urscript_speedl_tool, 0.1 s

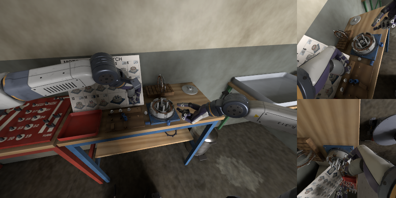R 158 378 373, -82 10 56, 6 99 -9, 4, tips 15 33 124, 16 60 125, 7 43 74, -10 40 66, -22 39 60. L -64 328 372, 0 100 1, -53 1 -85, 2, tips 15 -34 125, 16 -59 125, 7 -44 75, -10 -40 66, -21 -39 60. Base. Camera 1306, 0 65 76, 100 0 0

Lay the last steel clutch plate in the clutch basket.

speedl(in_tool([0.115, -0.072, 0.093, -0.91, -0.31, -0.47]), a=5) # right
rq_move(244) # right
set_thumb([0.000, 0.000, 0.000]) # right
set_index([0.000, 0.000, 0.000]) # right
set_middle([0.000, 0.000, 0.000]) # right
set_ring([0.000, 0.000, 0.000]) # right
set_little([0.000, 0.000, 0.000]) # right
speedl(in_tool([0.000, 0.000, 0.000, 0.00, 0.00, 0.00]), a=5) # left
rq_move(249) # left
set_thumb([0.000, 0.000, 0.000]) # left
set_index([0.000, 0.000, 0.000]) # left
set_middle([0.000, 0.000, 0.000]) # left
set_ring([0.000, 0.000, 0.000]) # left
set_little([0.000, 0.000, 0.000]) # left
set_base([0.000, 0.000, 0.00])
